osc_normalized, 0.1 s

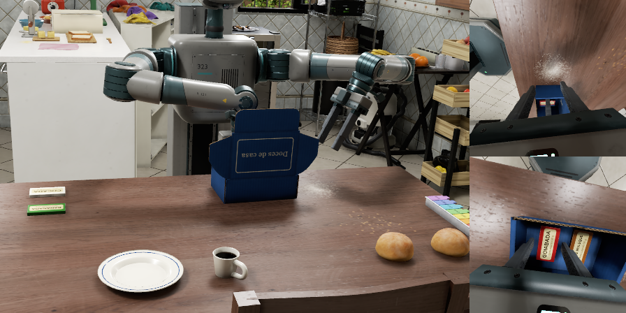R 580 -45 18, 0 0 -100, -1 100 0, 71. L 558 238 135, 9 -47 -88, 98 19 0, 66. Base. Camera 2174 -563 672, -90 28 -32, 28 96 5

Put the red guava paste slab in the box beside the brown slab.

[-0.002, -0.001, 0.031, 0.000, 0.000, 0.000, -0.12, 0.000, 0.000, 0.000, 0.000, 0.000, 0.000, -0.03, 0.000, 0.000, 0.000]
